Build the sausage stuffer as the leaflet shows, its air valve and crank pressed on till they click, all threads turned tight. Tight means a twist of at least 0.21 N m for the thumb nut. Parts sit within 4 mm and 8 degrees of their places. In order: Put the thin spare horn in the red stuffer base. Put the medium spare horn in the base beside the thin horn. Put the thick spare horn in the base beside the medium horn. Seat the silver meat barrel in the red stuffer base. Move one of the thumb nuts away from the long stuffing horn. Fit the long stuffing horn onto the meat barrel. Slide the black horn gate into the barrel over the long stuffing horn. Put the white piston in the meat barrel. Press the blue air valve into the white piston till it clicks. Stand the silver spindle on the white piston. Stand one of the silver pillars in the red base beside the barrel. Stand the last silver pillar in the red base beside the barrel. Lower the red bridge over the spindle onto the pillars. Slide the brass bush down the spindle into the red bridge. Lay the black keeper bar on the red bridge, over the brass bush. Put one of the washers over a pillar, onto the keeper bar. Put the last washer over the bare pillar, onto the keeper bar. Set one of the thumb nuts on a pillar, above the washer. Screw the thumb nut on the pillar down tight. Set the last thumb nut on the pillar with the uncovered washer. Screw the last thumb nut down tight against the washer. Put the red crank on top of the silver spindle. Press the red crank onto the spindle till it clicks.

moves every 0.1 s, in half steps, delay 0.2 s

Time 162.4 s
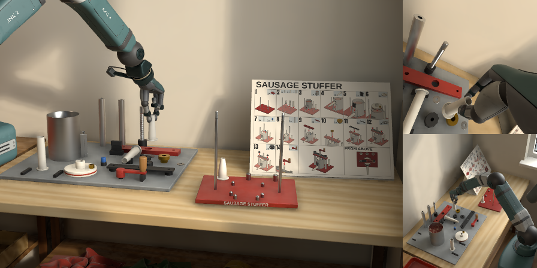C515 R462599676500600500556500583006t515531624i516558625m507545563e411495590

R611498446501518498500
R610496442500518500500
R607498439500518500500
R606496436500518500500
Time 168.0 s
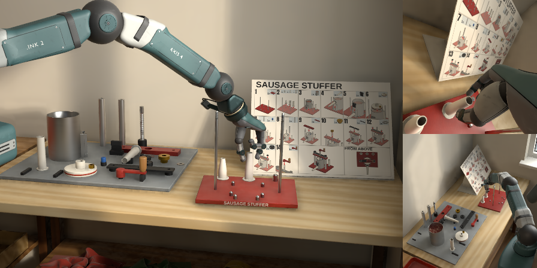C515 R534616631500600500587500549018t515523624i515571626m507543574e443521575

R501476498
R497452501t500496500i500504500
R479434514504502501500
R455436532505500504500t500496500
R428456549505496504500
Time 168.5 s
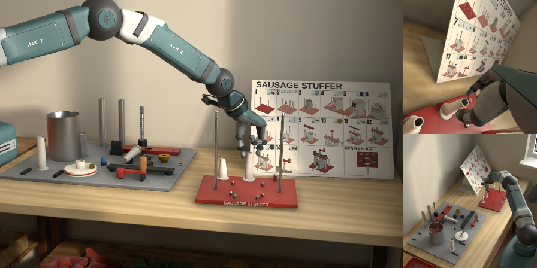C515 R534611631500600500587499549019t515523624i515571626m507543574e442518574

R411478558505492504500
R402492560506490502500
R398494558506490502500
R395494555505490504500
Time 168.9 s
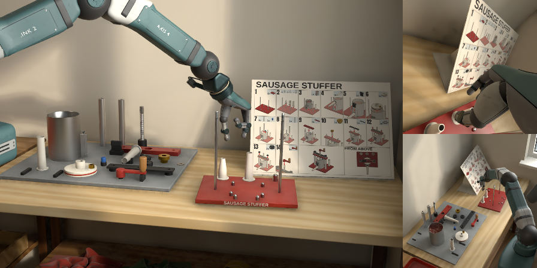C515 R521602640499600504586499551024t515519624i515575626m507543574e435507577

R394492553505490504500
R391494548505490504500
R390494543505490506500
R387494540505490506500
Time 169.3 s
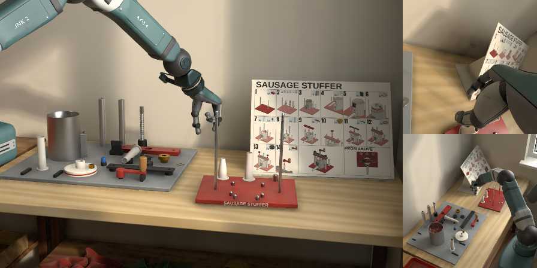C515 R501600651497600508582498557024t515519624i515575626m507543574e426498580

R386492538505490506500
R385492533505490504500
R385492527505490504500
R382494522505490506500
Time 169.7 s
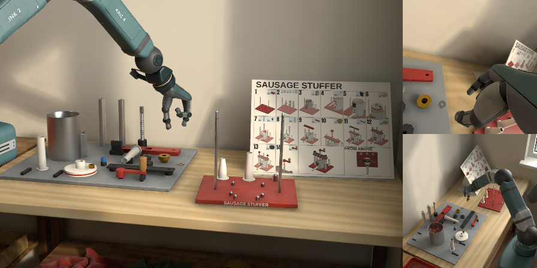C515 R481599658494599511579498562024t515519624i515575626m507543574e416491583

R381494518505490506500
R383492514505488506500
R382492509505488506500
R382492503505488506500
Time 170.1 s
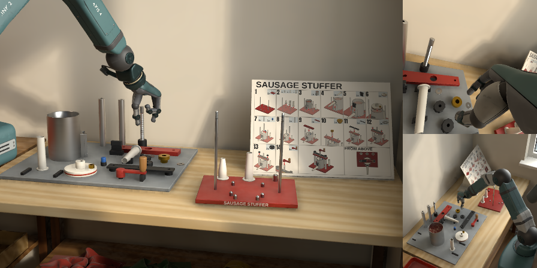C515 R455598664490599514573497568024t515519624i515575626m507543574e406485583

R381492499504488508500
R381492492502488507500
R380494488504488508500
R382492482504488508500
